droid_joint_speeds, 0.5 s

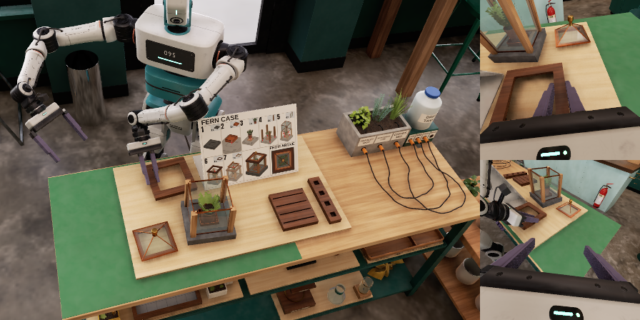R joints 80 59 -83 79 -47 62 -69, 564 -223 200, 20 76 -62, 97 -26 0, 128. L joints 88 -8 -125 91 -122 97 149, 479 65 42, 58 50 -64, 65 -76 0, 28. Torso joints 402. Base. Camera 1596 608 1600, -65 -12 -75, -30 95 11

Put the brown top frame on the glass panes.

[0.00, 0.00, 0.00, 0.00, 0.00, 0.00, 0.00, 0.00, 0.40, 0.10, 0.37, 0.19, 0.28, 0.22, -0.22, 1.00, 0.000, 0.000, 0.000, 0.000]
